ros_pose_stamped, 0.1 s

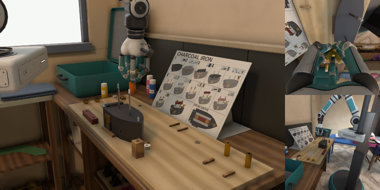R 465 217 206, -5 12 -99, -88 47 10, 15, tips 0 -16 147, 16 -5 147, 10 13 147, -9 12 147, -13 -4 147. Base. Camera 398 -746 428, 10 95 -29, 99 -10 -1
pose: {position: {x: 0.4646, y: 0.2171, z: 0.2061}, orientation: {x: -0.511, y: 0.857, z: 0.066, w: 0.012}}
gripper: {position: 0.0153}
thumb: {thumb_x: 0.0000, thumb_y: -0.0156, thumb_z: 0.1466}
index: {index_x: 0.0159, index_y: -0.0054, index_z: 0.1466}
middle: {middle_x: 0.0095, middle_y: 0.0133, middle_z: 0.1465}
ring: {ring_x: -0.0087, ring_y: 0.0122, ring_z: 0.1466}
little: {little_x: -0.0129, little_y: -0.0044, little_z: 0.1469}
base: {forward: 0.0000, left: 0.0000, turn_left: 0.000}

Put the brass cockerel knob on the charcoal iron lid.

pose: {position: {x: 0.4666, y: 0.1579, z: 0.2268}, orientation: {x: -0.522, y: 0.851, z: 0.061, w: 0.009}}
gripper: {position: 0.0009}
thumb: {thumb_x: 0.0000, thumb_y: -0.0068, thumb_z: 0.1417}
index: {index_x: 0.0036, index_y: -0.0021, index_z: 0.1401}
middle: {middle_x: 0.0025, middle_y: 0.0030, middle_z: 0.1401}
ring: {ring_x: -0.0018, ring_y: 0.0019, ring_z: 0.1402}
little: {little_x: -0.0012, little_y: 0.0004, little_z: 0.1404}
base: {forward: 0.0001, left: 0.0000, turn_left: 0.000}
